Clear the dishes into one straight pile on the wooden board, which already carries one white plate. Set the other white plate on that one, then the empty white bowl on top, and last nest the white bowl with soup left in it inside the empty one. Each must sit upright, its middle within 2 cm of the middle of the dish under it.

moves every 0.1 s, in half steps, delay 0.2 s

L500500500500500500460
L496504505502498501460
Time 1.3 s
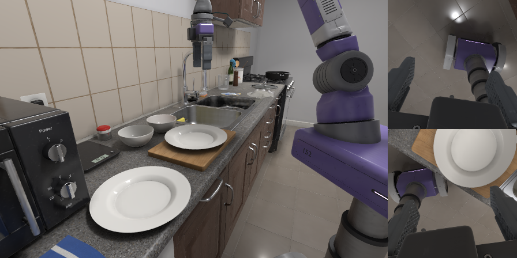C522 R506517433500600500472500596094e580449429 L550535272500600500472500596094e618447287

L491512514507496505460
L481522529514494509500
L469532544520492514460
L462540552523490517460
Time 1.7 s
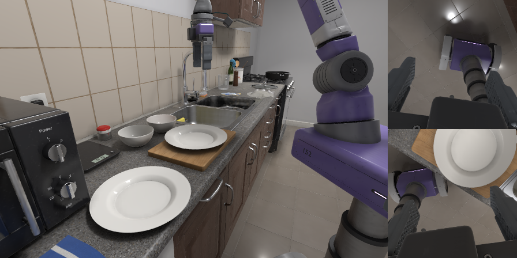C522 R506517433500600500472500596094e580449429 L548538275497600505470494595078e617448286

L458544557527488519460
L457544559527486519500
L457544559527486520500
L457544559528488521500
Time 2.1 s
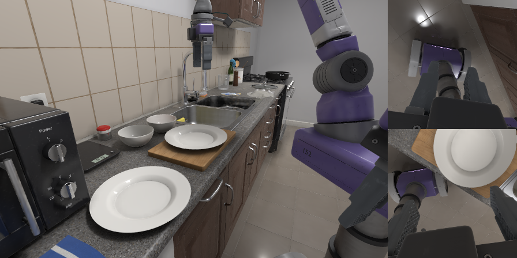C522 R506517433500600500472500596094e580449429 L539547287482596524463471589024e611450284

L458542557528488521500
L458542557527488520500
L458542557527488519500
L456542556529486519500
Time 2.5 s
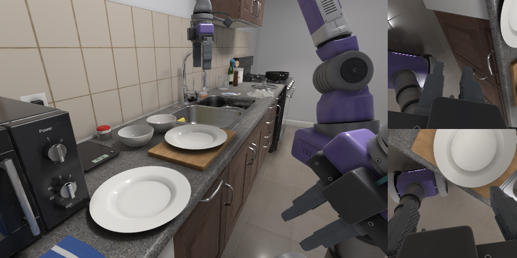C522 R506517433500600500472500596094e580449429 L530557300466585540462448577024e604455278

L456542554528486521500
L459542553527488520500
L459542553527488520500
L457538552528486521500
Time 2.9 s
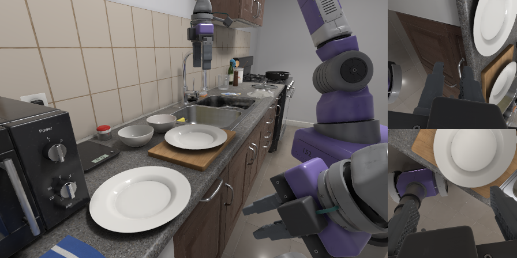C522 R506517433500600500472500596094e580449429 L520567313450569552464429560024e598473261

L457534548528486521500
L455536545527486520500
L455538547527486520500
L455538547528486521500
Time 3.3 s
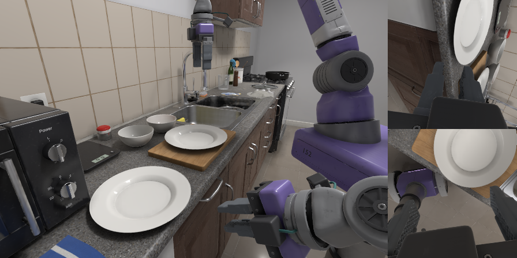C522 R506517433500600500472500596094e580449429 L511576324436550559470414540024e599515244

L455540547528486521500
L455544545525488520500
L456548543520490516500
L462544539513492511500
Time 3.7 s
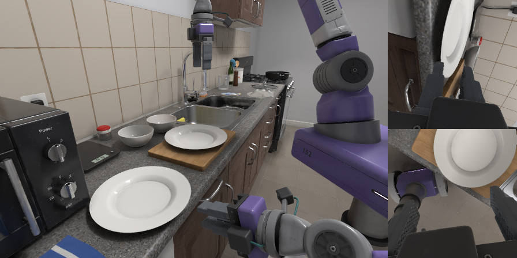C522 R506517433500600500472500596094e580449429 L501585335425527560480404519024e602556252

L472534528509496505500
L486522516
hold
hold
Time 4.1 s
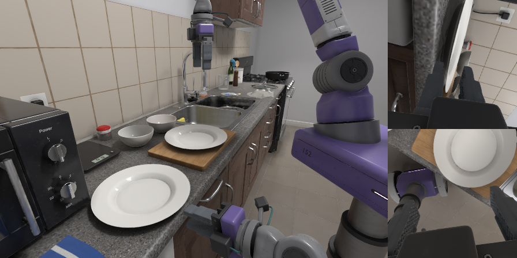C522 R506517433500600500472500596094e580449429 L495592341422519559484402511024e600570262

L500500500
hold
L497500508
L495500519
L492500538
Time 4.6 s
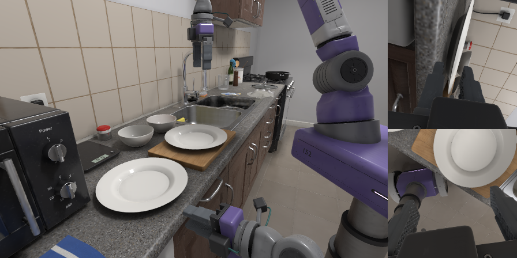C522 R506517433500600500472500596094e580449429 L495593341422519559484402511024e600571263

L490502556
L489502558
L490502543
L495500526
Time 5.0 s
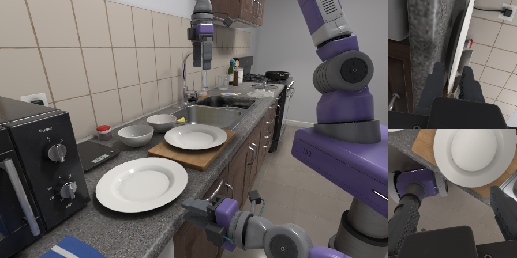C522 R506517433500600500472500596094e580449429 L493593351422519559484402511024e596575270

L498500510
hold
hold
L489502507
